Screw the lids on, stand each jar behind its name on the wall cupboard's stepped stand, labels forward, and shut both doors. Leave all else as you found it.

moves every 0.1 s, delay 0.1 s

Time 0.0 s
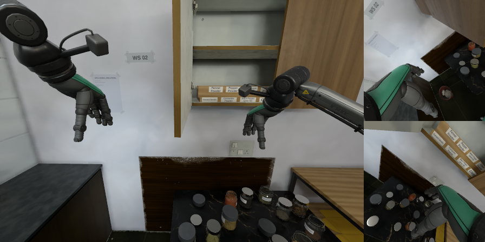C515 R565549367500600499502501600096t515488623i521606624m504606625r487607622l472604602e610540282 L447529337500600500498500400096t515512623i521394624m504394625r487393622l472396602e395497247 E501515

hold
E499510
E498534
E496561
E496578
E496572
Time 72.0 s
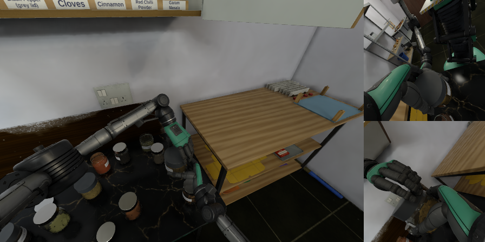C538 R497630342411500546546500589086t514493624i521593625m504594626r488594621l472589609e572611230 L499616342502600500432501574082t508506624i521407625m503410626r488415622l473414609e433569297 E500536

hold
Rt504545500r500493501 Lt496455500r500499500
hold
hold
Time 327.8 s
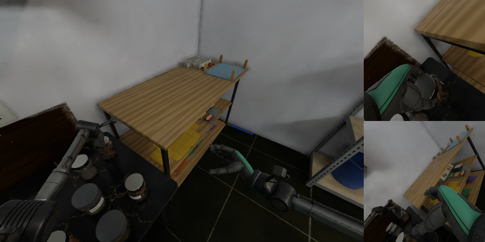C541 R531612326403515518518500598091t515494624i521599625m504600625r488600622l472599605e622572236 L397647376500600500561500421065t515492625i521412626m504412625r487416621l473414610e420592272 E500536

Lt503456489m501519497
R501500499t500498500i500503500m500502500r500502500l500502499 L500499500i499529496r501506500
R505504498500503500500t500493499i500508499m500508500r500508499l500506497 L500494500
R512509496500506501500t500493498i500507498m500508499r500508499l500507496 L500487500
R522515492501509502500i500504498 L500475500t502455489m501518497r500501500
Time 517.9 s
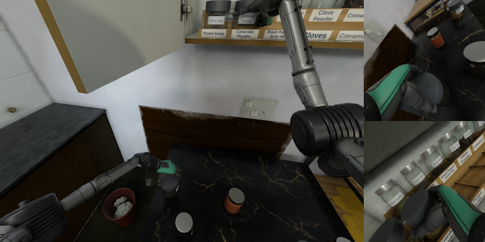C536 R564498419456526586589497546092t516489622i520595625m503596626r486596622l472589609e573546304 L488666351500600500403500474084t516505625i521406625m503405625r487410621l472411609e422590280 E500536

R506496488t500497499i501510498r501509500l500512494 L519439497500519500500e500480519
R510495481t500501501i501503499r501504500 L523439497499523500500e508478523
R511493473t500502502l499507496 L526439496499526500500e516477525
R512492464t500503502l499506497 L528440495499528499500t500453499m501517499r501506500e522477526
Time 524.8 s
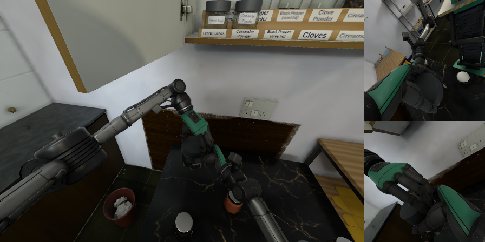C536 R515608346413526541542500591085t515495625i521594626m504596626r488595622l472593608e572611225 L514600345500600500426500568085t515506625i521407625m504406626r487411622l472411609e444561303 E500536

L500499499t500476503i499518500m501509500r501502500
Lt500498500i500502500m500501500r500501500
L500498499t500501499i500499500m500499500r500499500l500499500
Lt500500499i500498500m500498500r500498500l500498499
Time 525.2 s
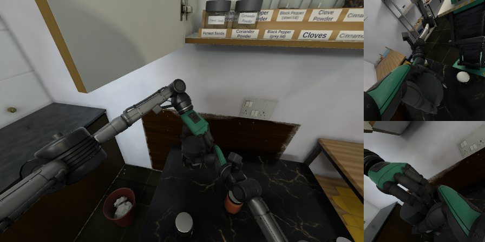C536 R515608346413526541542500591085t515494625i521594626m503595626r487595622l472590609e572611225 L514600345500600500426500568087t515508624i521406625m504406626r487411622l472411609e444561303 E500536

Lt500501499i500498500m500498500r500497500l500497499
L500498500t500502499i500498500m500497500r500497500l500496499
L500494500t500508496i500491500m500491500r500491500l499490496
L499488499t500509497i500487498m500489499r500486500l500489495
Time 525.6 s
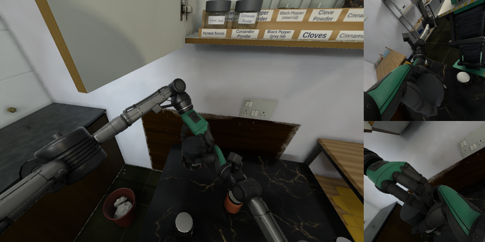C536 R515608346413526541542500591085t515494625i521593626m503595626r487595622l472590609e572611225 L514599345500600500426500568090t515509623i521404625m503403626r487408622l473410609e444561303 E500536

L494481495498499497500t500506498i500491498r501486499l500490495
R500498500t500548499m501485499 L488477490497498494500t500501500i500494498e477499498
R504493501500501500500 L478477482495495490500t500498501i500499499l500496498e459507492
R509485502500502500500 L471481473493492486500t500497502l499496498
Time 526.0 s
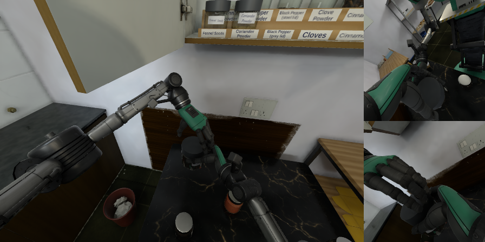C536 R515608346413526541542500591085t515494625i521593626m503595626r487595622l472590609e572611225 L512592343504600498426504567096t515518620i521392623m503392625r487392621l473400605e440560303 E500536

R517475504500503500500e503500504 L466494464492488485500i500501500l499496498
R524464507500505500500e504500509 L467508458493484487500l499496497
R532454509500506500500e503500514 L475525458495480492500
R537448510500507500500e502500519 L485539461496477497500
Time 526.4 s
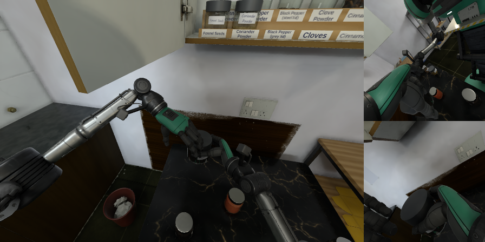C536 R522599348414526544546501589085t515494625i521593626m503595626r487595622l472590609e574611227 L501589329524597492419525553096t515515622i521392623m503392625r488391621l472396602e416571292 E500536

R540446510500508500500e504499524 L496550468497475502500l499497498
R540446510500509500500 L503557475498475505500l499496498
R540446510500509500500 L507561482498475507500
R540446509500509500500 L509563487498475508500l500498499
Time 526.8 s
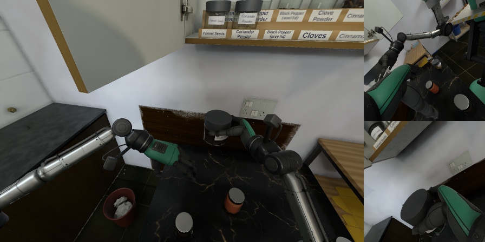C536 R538577353420527553556501583085t515494625i521593626m503595626r487595622l472590609e575611236 L498608316525597497406525521096t515515622i521392623m503392625r488391621l472396602e400579273 E500536

R540446507500509500500 L510564490498475508500
R540446506500509500500 L510564491498475508500
R540446505501510500500 L510564491498475509500
R540446504501510500500 L511563492498475509500
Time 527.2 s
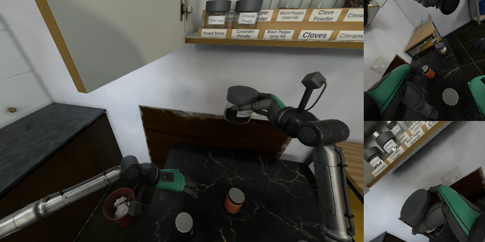C536 R555555357427527563566501575085t515494625i521593626m503595626r487595622l472590609e580607251 L501634311515599500402515485096t515515622i521392623m503392625r488391621l472394601e399586265 E500536

R541446503500510500500e522473539 L510558493498477508500
R541446502500510500500 L508549494499481507500
R541446502500510500500 L506536496500486506500
R541446502501509500500 L504524498500491504500
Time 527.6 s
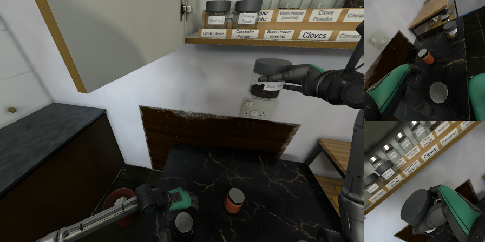C536 R572534359437527572576501566085t515494625i521593626m503595626r487595622l472590609e588596267 L505658308504600500411503455096t515515622i521392623m503392625r488391621l472394601e408597257 E500536

R541446502501509500500 L502512499500495502500
R541447502500509500500
R541448505500509500500
R540450509501508500500
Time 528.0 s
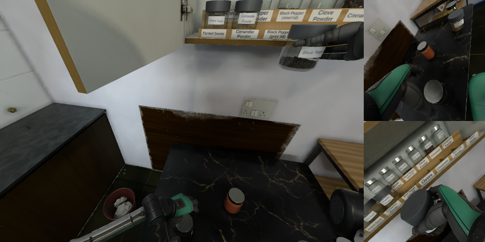C536 R589512360446527580583501555085t515494625i521593626m503595626r487595622l472590609e596580280 L506664307500600500415500447096t515515622i521392623m503392625r488391621l472394601e412600255 E500536

R537456516501507500500t500547499m502484498r500492500
R532463523501506500500
R524474528500504500500
R516483528500503500500
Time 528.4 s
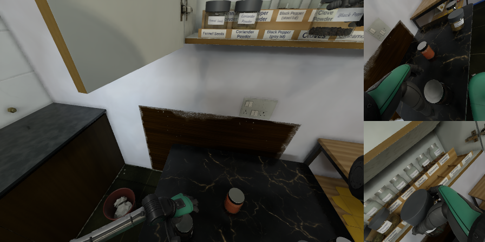C536 R605494367454527585588501547085t514494625i521593626m504595625r487595621l472590609e601562287 L506664307500600500415500447096t515515622i521392623m503392625r488391621l472394601e412600255 E500536

R509491523
R503496516
R500498508
hold
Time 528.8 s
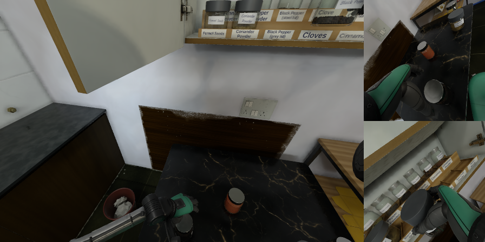C536 R610489376456528586589501545085t514494625i521593626m504595625r487595621l472590609e600555290 L506664307500600500415500447096t515515622i521392623m503392625r488391621l472394601e412600254 E500536

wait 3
Rt501546499m501485499r501491501
R499499500
hold
R499499499
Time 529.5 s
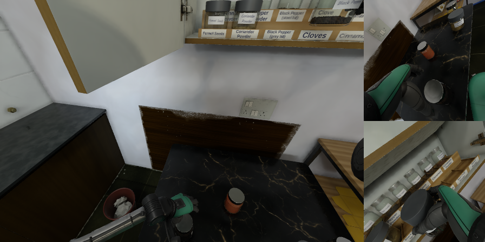C536 R610489377457527586589501545085t514494624i521593626m504595625r487595621l472590609e600554291 L506664307500600500415500447096t515515622i521392623m503392625r488391621l472394601e412600255 E500536

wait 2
R496499504 L500504500t500497501i500501501m501503500r500503501l500503502
R493499510501499500500 L500511500t500496502i500503502r500504501
R487500520t502546500 L501519500t500496501i500501500m500501500
R483500527502499499500 L501525500t500483504i500508502m500505501
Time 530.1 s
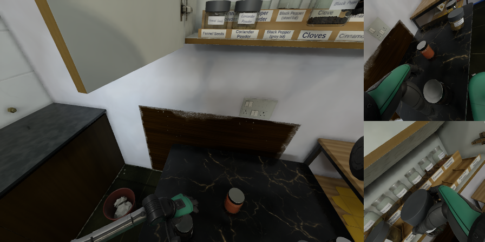C536 R609490379456527586589501545085t514494624i521593626m504595625r487595621l472590609e599554292 L506666308500600500415500447096t515513623i521393624m504394625r488394622l472396602e413601255 E500536

R480500533e488493509 L501526500t500495502i500503501m500502501
R481499534e487489510 L500523500t500503499i500497499m500500501
R481498534e485486511 L500515500m500498500
R481498534 L499509500
